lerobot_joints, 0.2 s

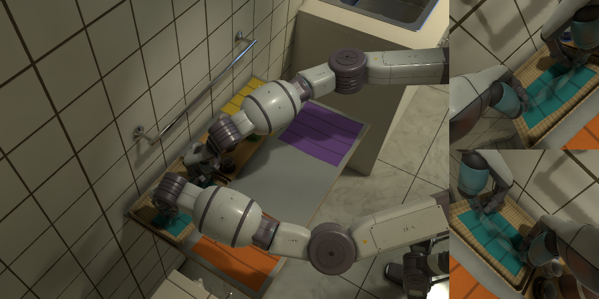R joints 107 -6 -93 46 -120 66 -121, 906 222 59, -16 0 -99, 99 0 -16, 0, tips 21 51 152, 30 69 154, 6 68 153. L joints 88 32 -40 49 60 -71 -24, 954 386 59, -14 7 -99, -88 44 16, 0, tips 22 -51 151, 29 -70 153, 6 -70 153. Torso joints 443. Base. Camera 507 987 1278, 24 -58 -78, -94 -35 -2
{"right_j1.pos": 107.0, "right_j2.pos": -6.1, "right_j3.pos": -93.1, "right_j4.pos": 46.1, "right_j5.pos": -119.6, "right_j6.pos": 66.2, "right_j7.pos": -120.8, "right_grip.pos": 0, "right_thumb_x.pos": 21.4, "right_thumb_y.pos": 51.2, "right_thumb_z.pos": 151.7, "right_index_x.pos": 29.5, "right_index_y.pos": 68.6, "right_index_z.pos": 154.0, "right_middle_x.pos": 5.8, "right_middle_y.pos": 68.0, "right_middle_z.pos": 152.9, "left_j1.pos": 88.0, "left_j2.pos": 31.6, "left_j3.pos": -39.6, "left_j4.pos": 49.0, "left_j5.pos": 60.3, "left_j6.pos": -71.3, "left_j7.pos": -23.8, "left_grip.pos": 0, "left_thumb_x.pos": 21.6, "left_thumb_y.pos": -50.7, "left_thumb_z.pos": 151.0, "left_index_x.pos": 29.5, "left_index_y.pos": -70.0, "left_index_z.pos": 153.4, "left_middle_x.pos": 6.0, "left_middle_y.pos": -69.6, "left_middle_z.pos": 153.2, "t1.pos": 443.4, "forward.pos": 0.0, "left.pos": 0.0, "turn_left.pos": 0.0}

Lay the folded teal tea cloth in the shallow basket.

{"right_j1.pos": 107.0, "right_j2.pos": -6.3, "right_j3.pos": -92.8, "right_j4.pos": 45.5, "right_j5.pos": -119.0, "right_j6.pos": 66.6, "right_j7.pos": -121.4, "right_grip.pos": 0, "right_thumb_x.pos": 22.7, "right_thumb_y.pos": 58.8, "right_thumb_z.pos": 149.4, "right_index_x.pos": 29.2, "right_index_y.pos": 61.0, "right_index_z.pos": 151.2, "right_middle_x.pos": 5.9, "right_middle_y.pos": 67.4, "right_middle_z.pos": 152.7, "left_j1.pos": 88.2, "left_j2.pos": 31.4, "left_j3.pos": -40.0, "left_j4.pos": 48.8, "left_j5.pos": 59.9, "left_j6.pos": -72.1, "left_j7.pos": -23.6, "left_grip.pos": 0, "left_thumb_x.pos": 22.9, "left_thumb_y.pos": -56.5, "left_thumb_z.pos": 149.0, "left_index_x.pos": 29.3, "left_index_y.pos": -64.3, "left_index_z.pos": 151.5, "left_middle_x.pos": 6.1, "left_middle_y.pos": -68.1, "left_middle_z.pos": 152.1, "t1.pos": 443.4, "forward.pos": 0.0, "left.pos": 0.0, "turn_left.pos": 0.0}
